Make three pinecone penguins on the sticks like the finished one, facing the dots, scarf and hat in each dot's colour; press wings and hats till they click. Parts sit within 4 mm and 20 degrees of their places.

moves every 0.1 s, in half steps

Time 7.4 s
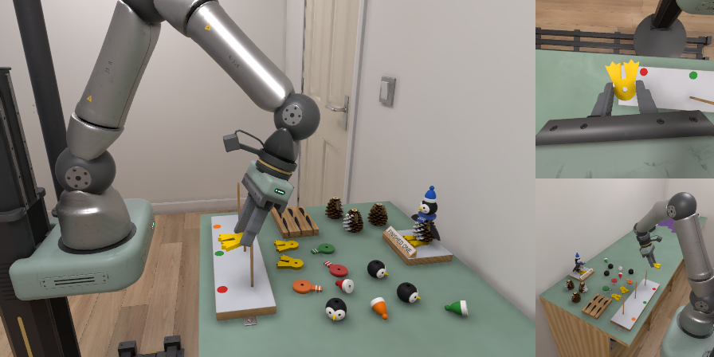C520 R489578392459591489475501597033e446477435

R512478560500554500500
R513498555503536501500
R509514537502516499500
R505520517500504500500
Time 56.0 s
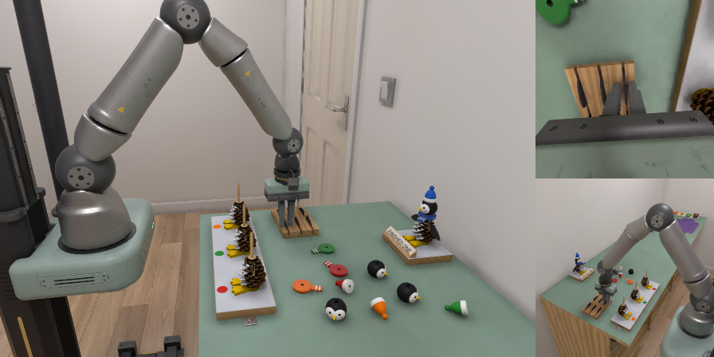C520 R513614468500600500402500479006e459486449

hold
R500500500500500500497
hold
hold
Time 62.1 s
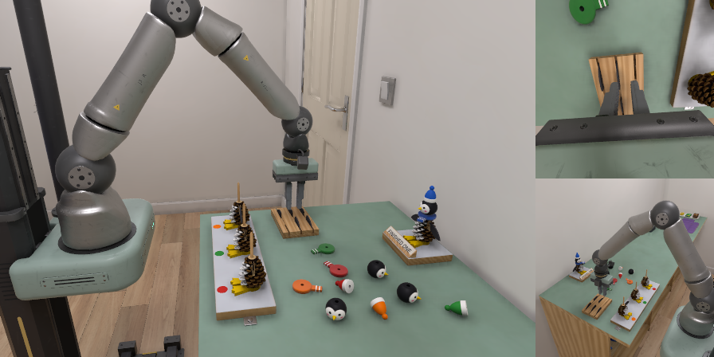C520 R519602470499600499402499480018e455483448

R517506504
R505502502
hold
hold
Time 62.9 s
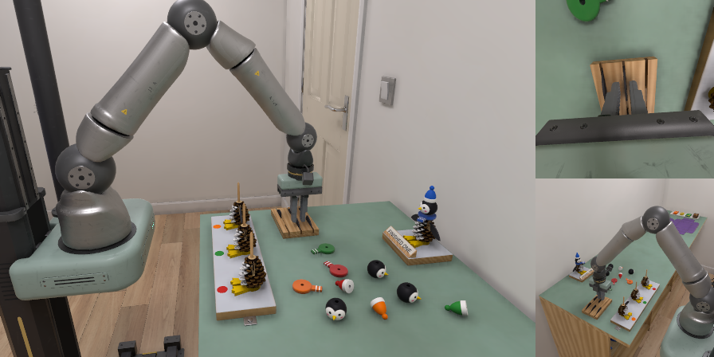C520 R521612470500600500402500479014e462488450

R500520500
hold
hold
hold
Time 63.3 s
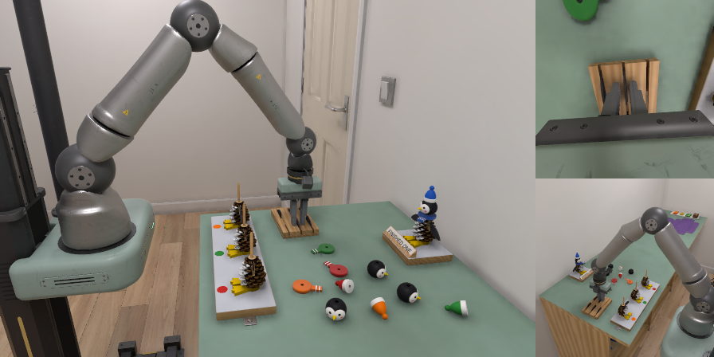C520 R522614470500600500402500479014e463490450

R500500500500500500497
R500500500500500500496
hold
R500500500500500500497
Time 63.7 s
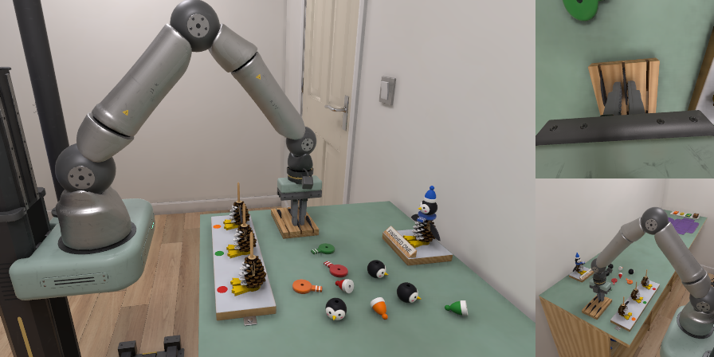C520 R522614470500600500402500479003e463490450

hold
R500500500500500500497
hold
hold
R500496500
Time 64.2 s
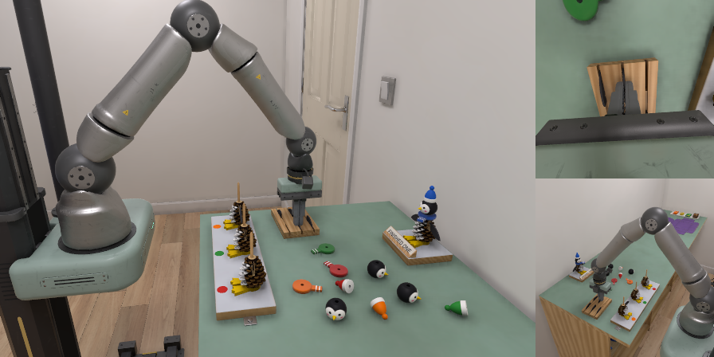C520 R522614470500600500402500479002e463490450

R500484500
R499470498500500500509
R500452489
R497440473
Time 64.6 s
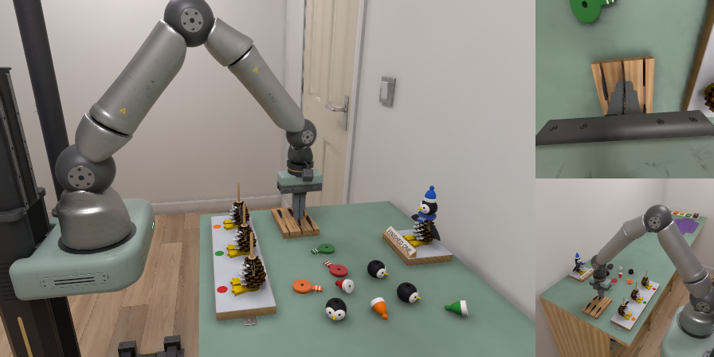C520 R522607469500600500402500479002e459486449

R494444435500502500500
R489456398
R475468385501502502500
R455474389500502500500
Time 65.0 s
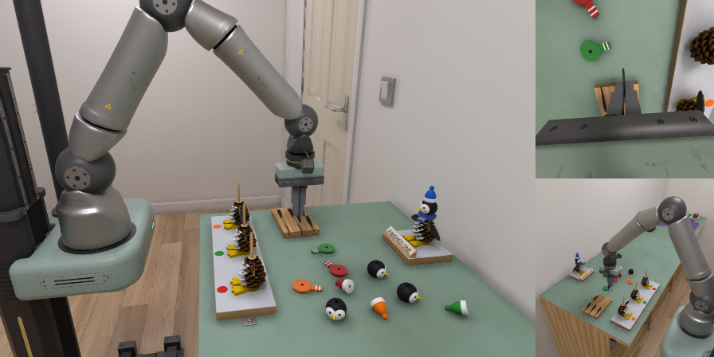C520 R518597450500600500402500480002e451479439

R431480403500502500500
R408484422498502501500
R399488441498502501500
R401492457
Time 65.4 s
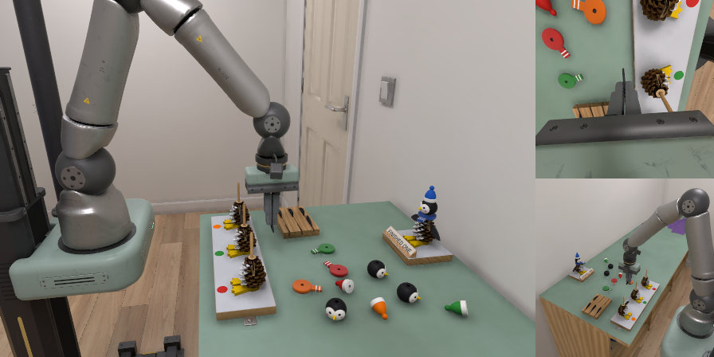C520 R500593432501600500402501482002e435472432

R427496472
R457498486
R482504493
R495508498
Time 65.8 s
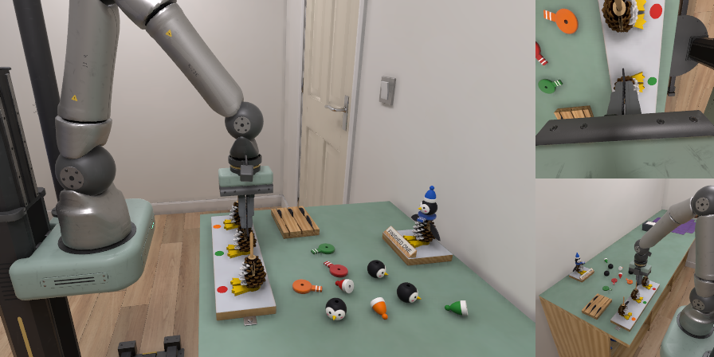C520 R489593428500600500402500482002e426469432

hold
hold
R500500500500502500500
hold
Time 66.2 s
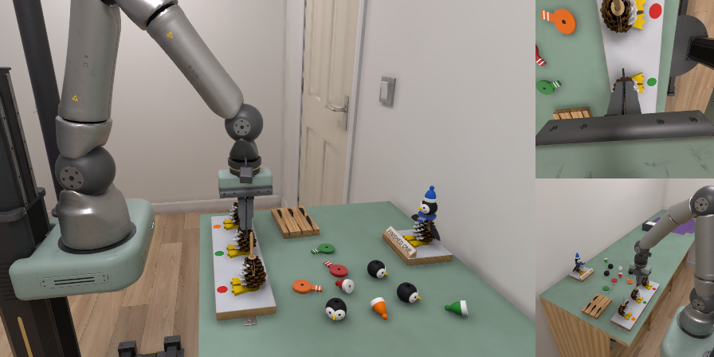C520 R488594428500600500402500483002e427469431

hold
R502502499500500500492
R502504499
R502508499
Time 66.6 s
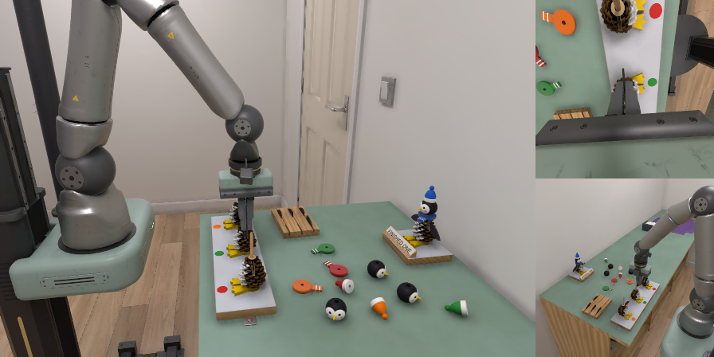C520 R489594427500600500401500483002e427469431

R500514500
R500520500
R500522500
R500522500
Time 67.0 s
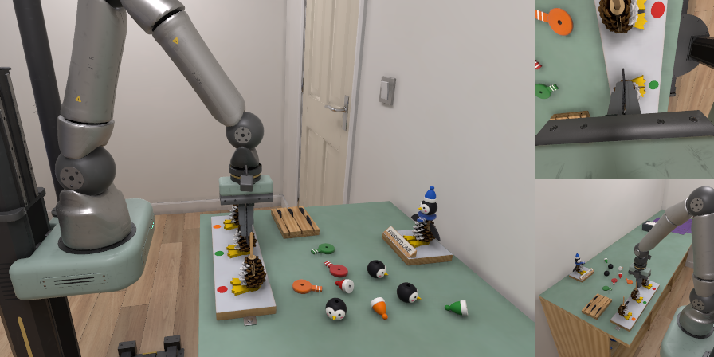C520 R489598427500600500401500483002e431470431

R500520500
R500518500
R500516500
R498514501
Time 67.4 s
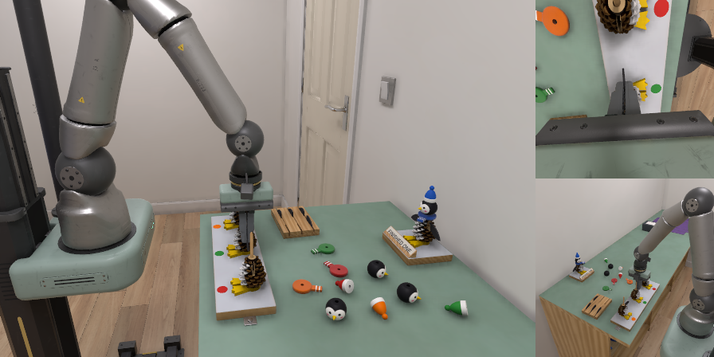C520 R489602428500600500402500483002e434471431

R500514500
hold
hold
R498506501
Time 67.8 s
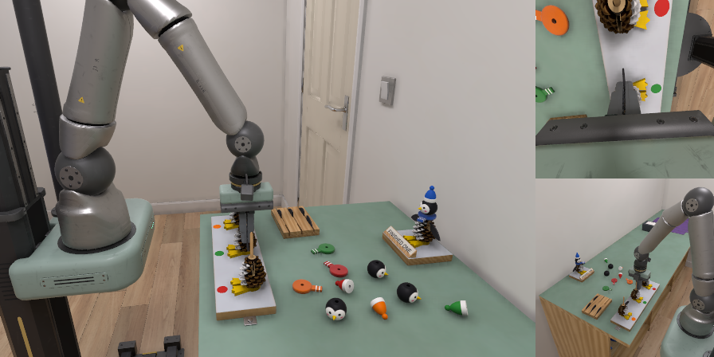C520 R489602427500600500402500483002e434472431

R499500503
R499496503
R500492500
hold
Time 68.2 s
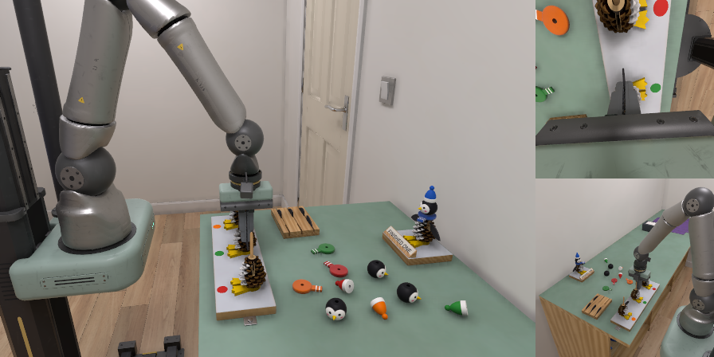C520 R489601428500600499401500483002e433471431

hold
hold
R500504500
R500506500
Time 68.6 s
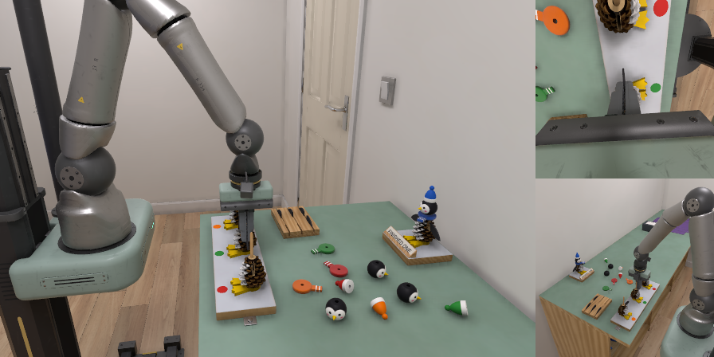C520 R489602428500600500401500483002e433471431

hold
R500502500
hold
hold
R500500500500500500516
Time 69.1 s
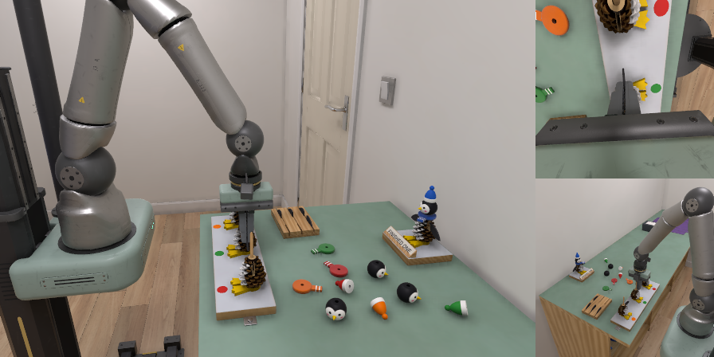C520 R489602428500600500401500483002e434471431

hold
hold
hold
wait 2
R502470499
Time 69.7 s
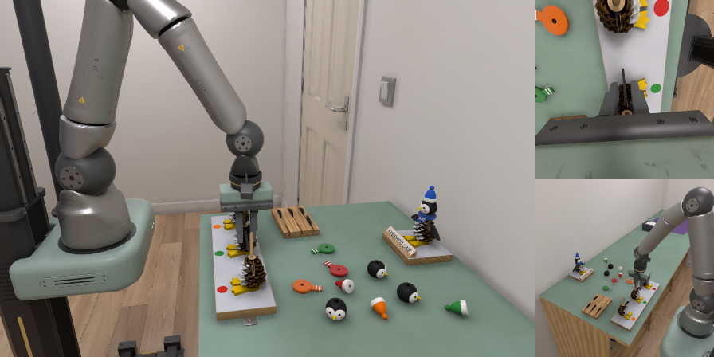C520 R489601428500600500401500483018e434471431

R510442504
R547442515
R588462528
R605490538500498500500e569524514
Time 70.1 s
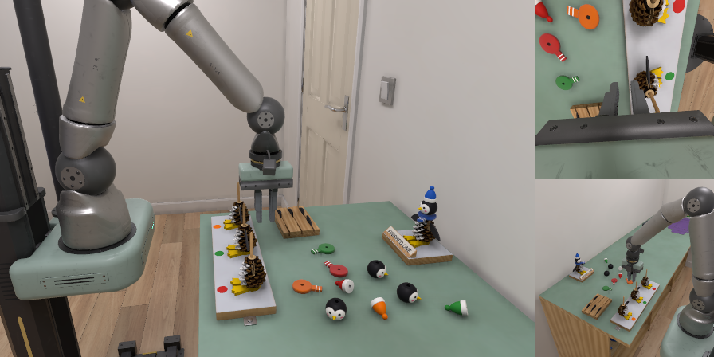C520 R502591432500600499402500483018e433471432

R605510547
R596522563500498500500
R584526580
R564530595502498499500
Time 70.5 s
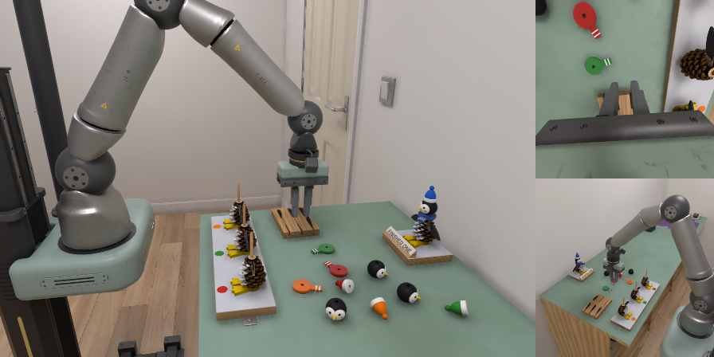C520 R522595447499600499402499481018e451479437

R548532603501498497500
R533530603499498498500
R523526595
R515518565502498499500
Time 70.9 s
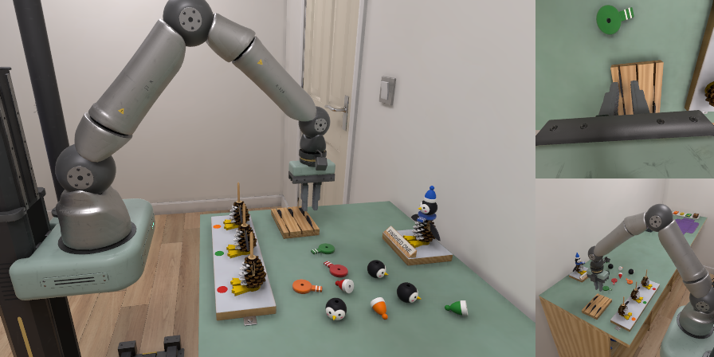C520 R529602469500600499402500480018e461487447

R507510538
R503504518
R502502506
hold
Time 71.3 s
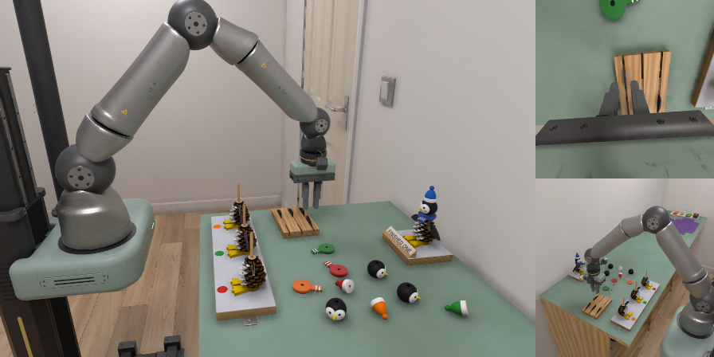C520 R530603472500600500402500479018e462489449

hold
R500528500500500500496
R502556499
R502556499
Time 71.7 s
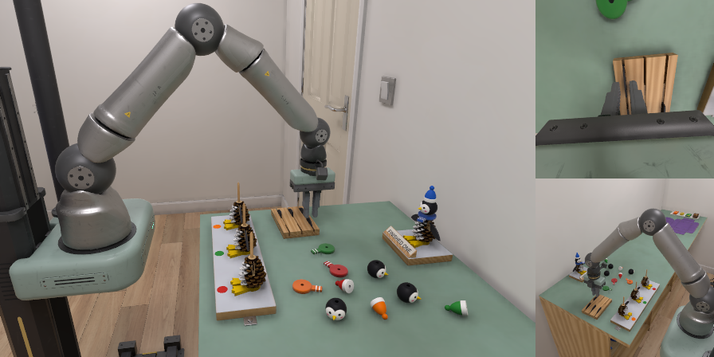C520 R530611472500600500402500479014e465491450

R499536498
R499518498
hold
hold
hold
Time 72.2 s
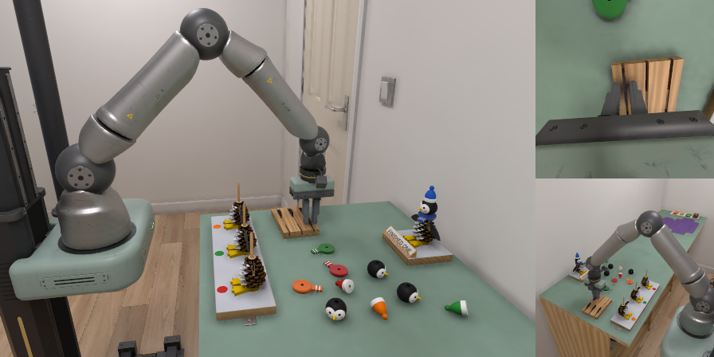C520 R530614472500600500402500479014e468494450

R501500502500500500497
R500500500500500500496
R500500500
R500500500500500500497
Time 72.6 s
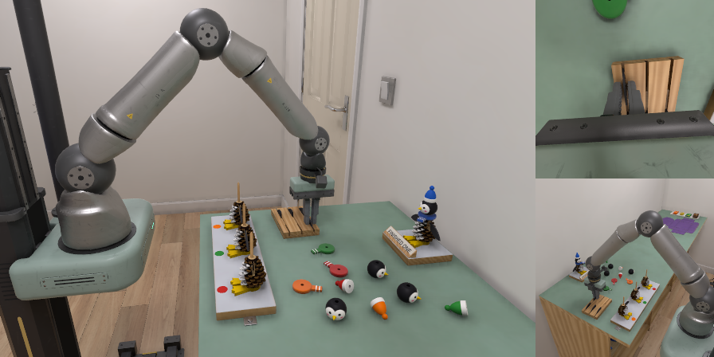C520 R530614472500600500402500479009e468494450

hold
R500500500500500500497
hold
hold
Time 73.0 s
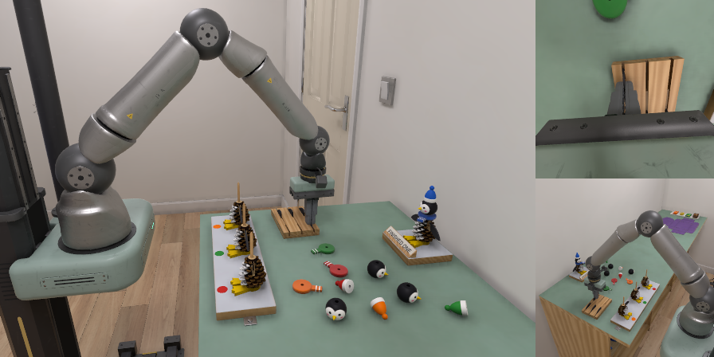C520 R530614472500600500402500479002e468494450

R500492500
R500478500
R500460494500500500509
R501444482e472472490
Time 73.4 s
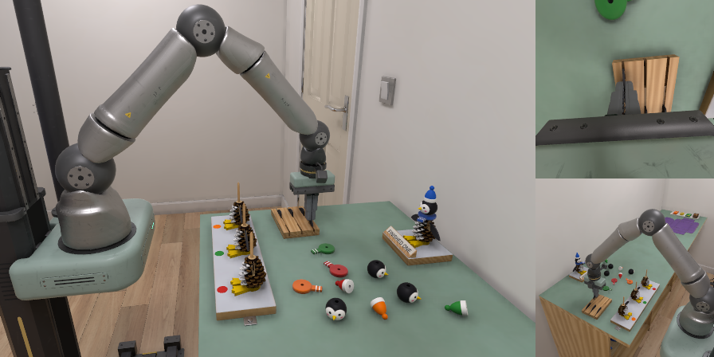C520 R530609471500600500402500479002e465491449

R499444451e469470478
R497456410
R493468381500502500500
R491476376
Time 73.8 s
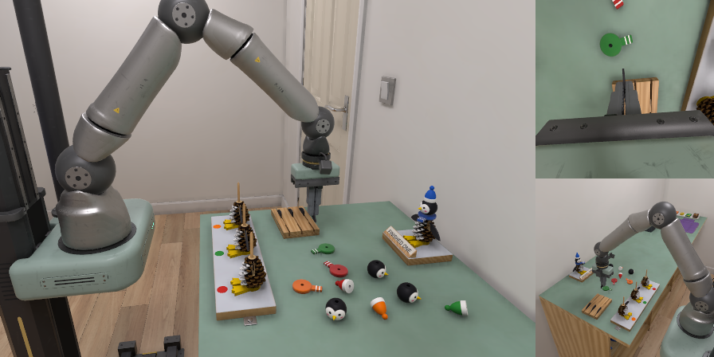C520 R529599453500600500402500480002e459485441

R485482376500502500500
R472484377
R456484382500504500500
R442488390
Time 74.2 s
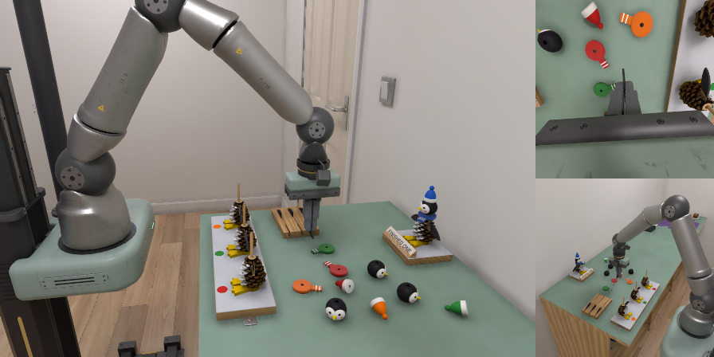C520 R523595426501600501402501482002e452480429

R428492396498502501500
R416492403499502503500
R413494413
R416496420500502500500
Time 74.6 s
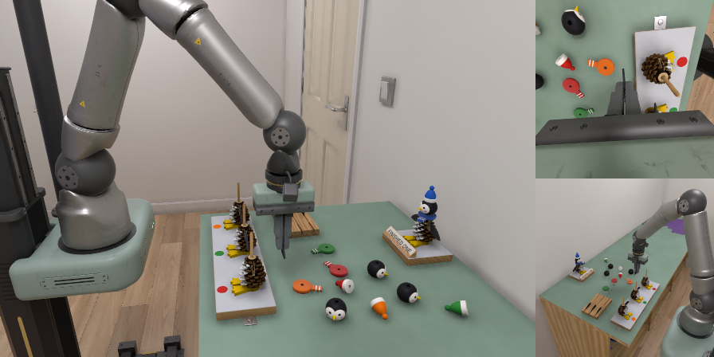C520 R505593405500600500401500483002e440475423

R431496436
R454498459
R475502478
R492506491
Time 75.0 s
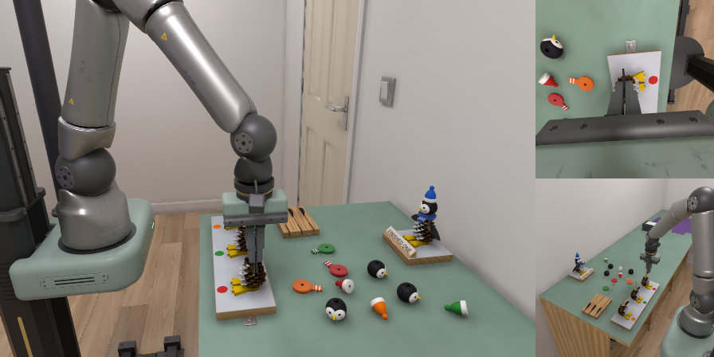C520 R494593394500600500401500484002e434472421

R499506498
hold
hold
R502510499500500500492
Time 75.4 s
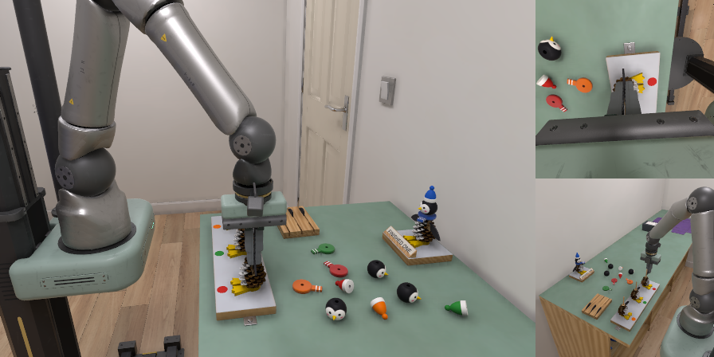C520 R494594394500600500401500484002e434472420

R502520499
R500524500
R500522500
R500522500
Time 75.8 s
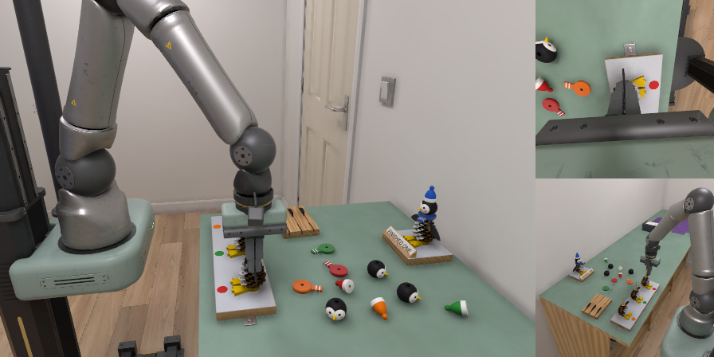C520 R494599394500600500401500484002e437474419

R500520500
R500518500
R501516502
R501514502
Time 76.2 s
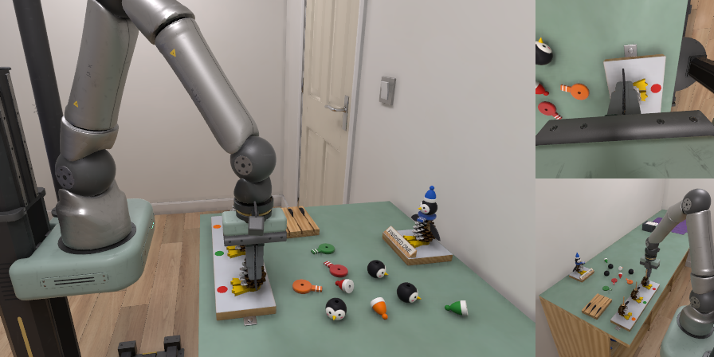C520 R494602394500600500401500484002e440475418

R500516500
hold
hold
R501508502
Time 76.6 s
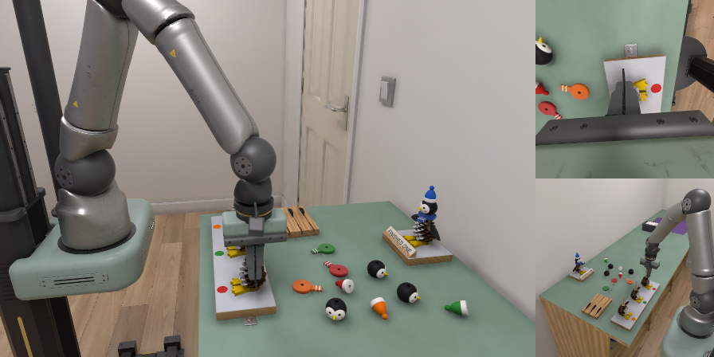C520 R494602394500600501401500483002e440475418

R499500503
R499496503
R500494500
hold
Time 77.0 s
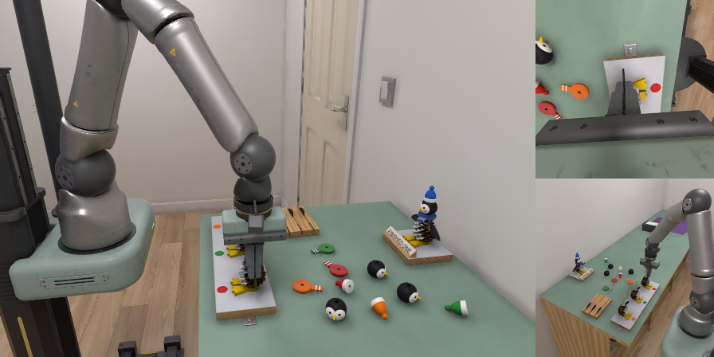C520 R494601394500600500401500484002e439475418

hold
hold
R500502500
R500506500
hold
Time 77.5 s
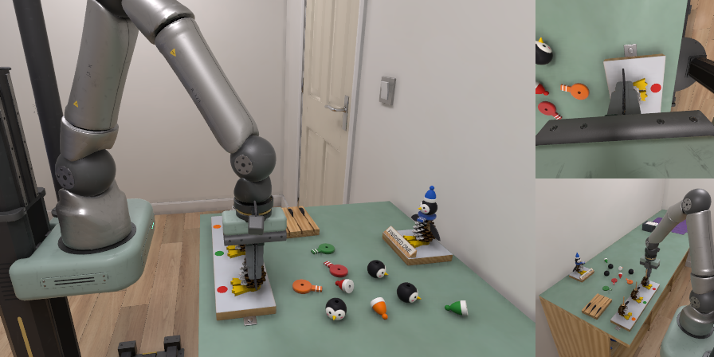C520 R494602394500600500401500484002e440475418

R500502500
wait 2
R500502500500500500516
hold
R500500500
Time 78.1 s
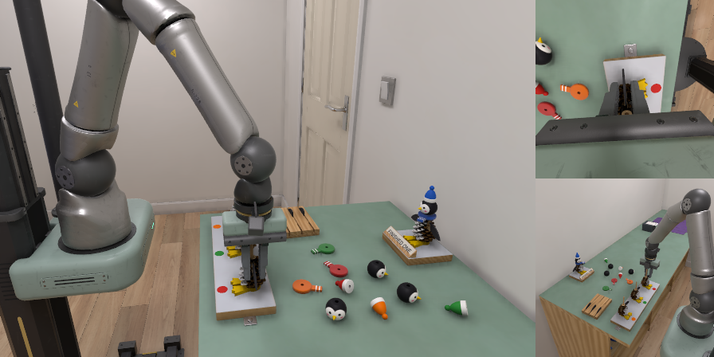C520 R494602394500600500401500484018e440475418

hold
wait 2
R500470500
R500436500500504500500
R502408504500518500500
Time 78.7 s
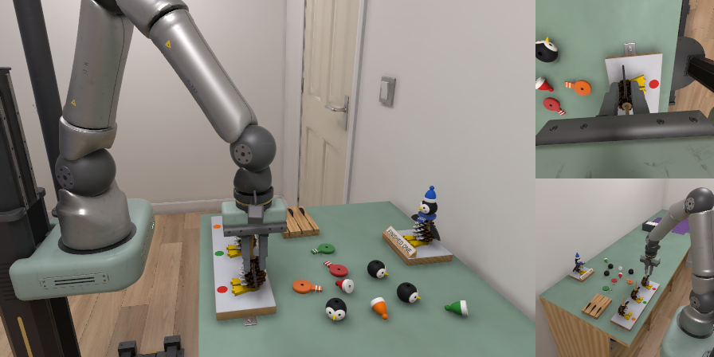C520 R494595394500600500401500485018e435473420

R503396507500534500500
R506406519500550500500
R510426535501560502500
R518454553501564502500
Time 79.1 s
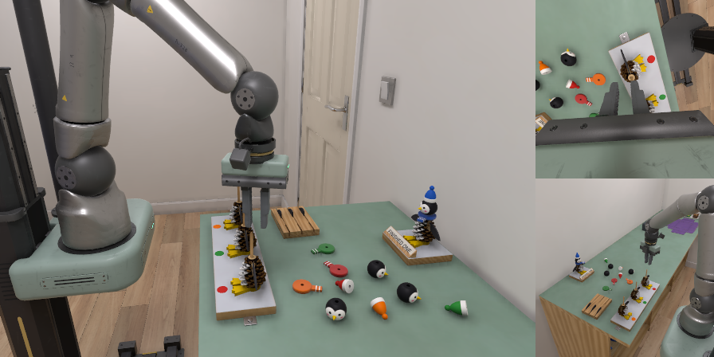C520 R496575399500600500402500521018e423469426

R521478565500566500500
R523500570500568500500
R524516572500568500500
R523524570500566500500
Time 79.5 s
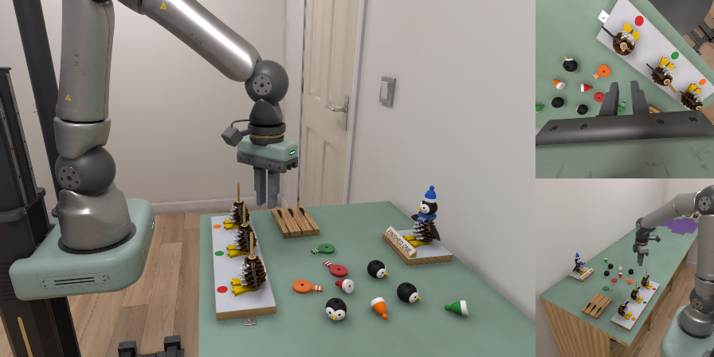C520 R501573414500600500425501566018e424469429

R523526569500566500500
R523526569502568499500
R523526570502566499500
R521526571500566500500
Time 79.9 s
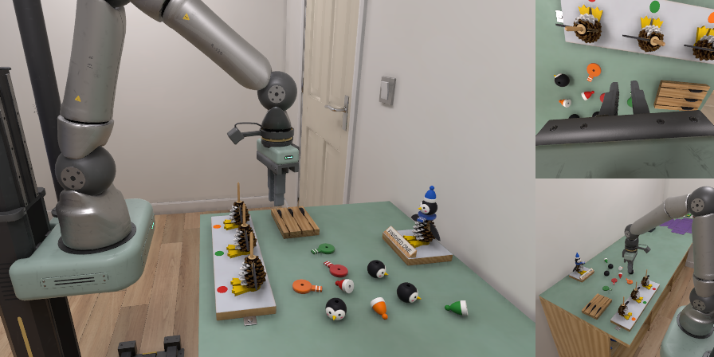C520 R505578427500600500461500592018e430470433

R523526569500566500500
R523526569502568499500
R523526569502568499500
R523526569500566500500
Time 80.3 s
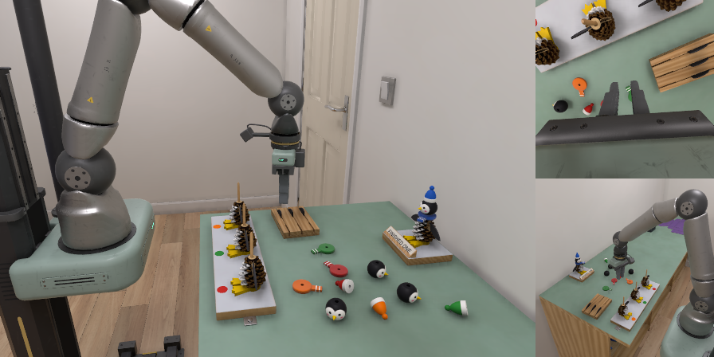C520 R511585445500600500518500598018e438473438

R523526569500566500500
R523528569500566500500
R523526569500566500500
R523526570502568499500e526522552
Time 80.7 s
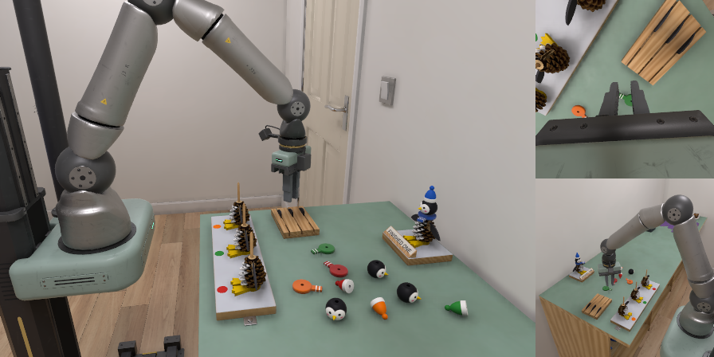C520 R516591461500600499564501577018e445477447

R523526570502568499500
R522528573500566500500
R524530577500562500500
R527532584499550498500
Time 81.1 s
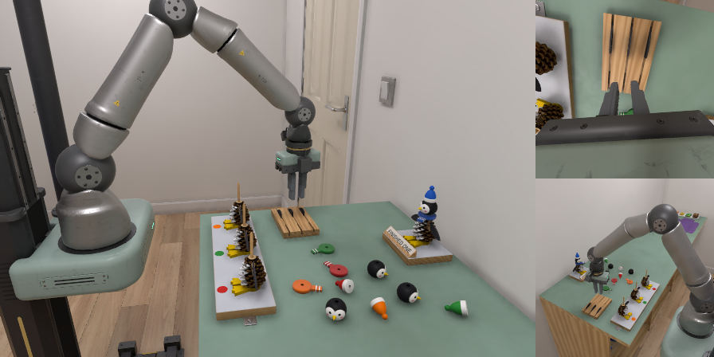C520 R520596475499600500591501542018e451484460

R528532582499534498500
R519524561500516500500
R511514537
R505506517
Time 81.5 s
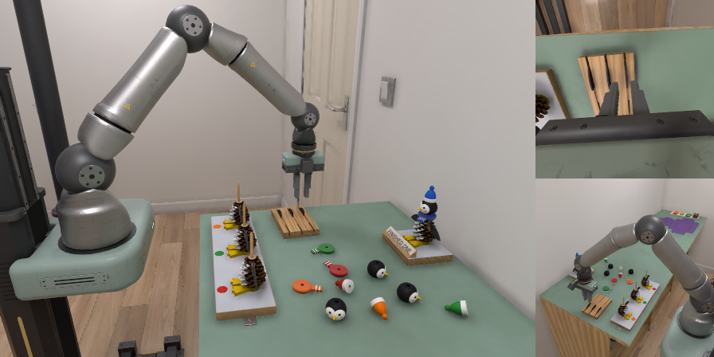C520 R526603491499600499598501521018e456491469

hold
hold
hold
R502528499502500499496
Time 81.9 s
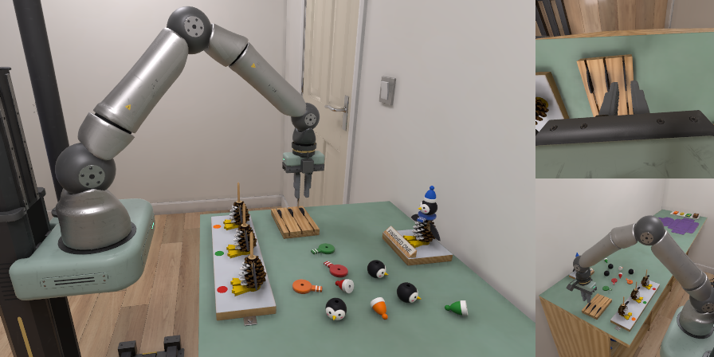C520 R526603492500600500598500521017e456491469

R502556499
R500554500
R498536501
R499518498
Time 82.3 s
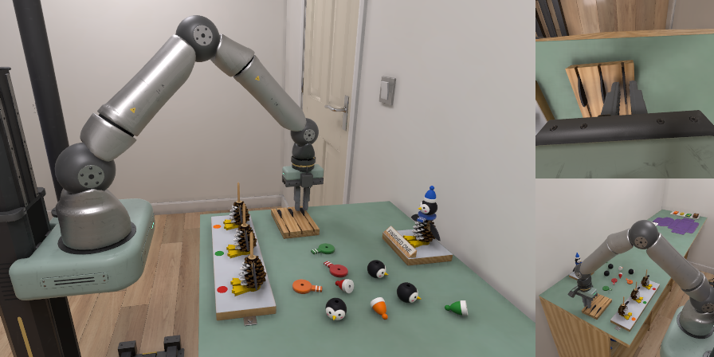C520 R526614492500600500598500521014e460496471

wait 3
R500500500500500500497
hold
hold
R500500500498500501496
